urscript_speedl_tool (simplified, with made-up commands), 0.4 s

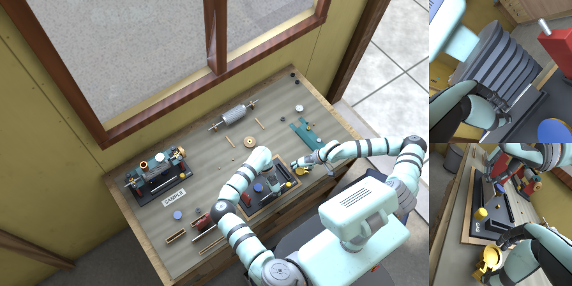R 341 1563 623, 0 100 0, -100 0 8, 47, tips 13 10 105, 20 70 105, 5 69 105. L 206 1530 510, 10 100 0, -54 5 84, 0, tips 13 -34 105, 20 -46 106, 5 -46 105. Base. Camera 1609, -2 90 44, 100 3 0

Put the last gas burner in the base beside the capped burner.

right: speedl(in_tool([0.000, 0.000, 0.000, 0.00, 0.00, 0.00]), a=5)
right: rq_move(104)
right: set_thumb([0.000, -0.003, 0.000])
right: set_index([0.000, 0.000, 0.000])
right: set_middle([0.000, 0.000, 0.000])
left: speedl(in_tool([0.010, 0.002, 0.015, 0.00, 0.04, 0.02]), a=5)
left: rq_move(255)
left: set_thumb([0.000, 0.000, 0.000])
left: set_index([0.000, 0.000, 0.000])
left: set_middle([0.000, 0.000, 0.000])
set_base([0.000, 0.000, 0.000])
